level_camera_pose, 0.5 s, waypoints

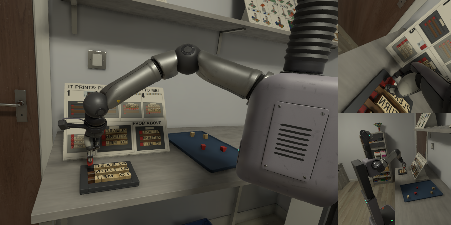R -226 320 606, 6 98 -16, -38 17 91, 7, tips 13 25 104, 13 53 106, 6 38 53, -8 36 47. Base. Camera 379, 2 23 97, 99 -10 0
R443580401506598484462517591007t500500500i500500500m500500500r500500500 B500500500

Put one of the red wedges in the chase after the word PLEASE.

R444580402506599484462517591000t501511497i502489497
